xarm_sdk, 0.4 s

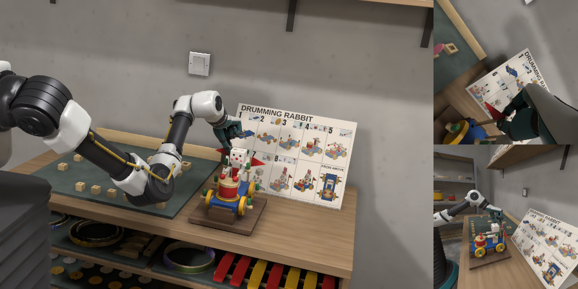R 592 -507 184, 15 -36 -92, 98 -4 18, 0, tips 17 39 125, 16 55 126, 6 45 63, -10 43 56, -22 42 51. Base. Camera -881 -676 690, 94 14 -32, 17 -98 9
arm.set_servo_cartesian([592.0, -506.7, 183.6, 169.0, 20.0, 83.6])
arm.set_gripper_position(0)
arm.move_thumb(16.9, 38.5, 124.6)
arm.move_index(16.1, 54.6, 126.4)
arm.move_middle(6.4, 45.2, 63.0)
arm.move_ring(-9.9, 43.0, 55.7)
arm.move_little(-21.8, 41.9, 51.0)
base.move(0.0, 0.0, 0.0)

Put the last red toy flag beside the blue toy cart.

arm.set_servo_cartesian([589.4, -504.1, 182.1, 167.5, 21.5, 83.1])
arm.move_thumb(17.9, 47.5, 121.6)
arm.move_index(18.1, 43.6, 122.4)
arm.move_middle(6.3, 44.4, 62.6)
arm.move_ring(-10.1, 42.4, 56.0)
arm.move_little(-21.2, 41.0, 51.7)
base.move(0.0, 0.1, 0.0)
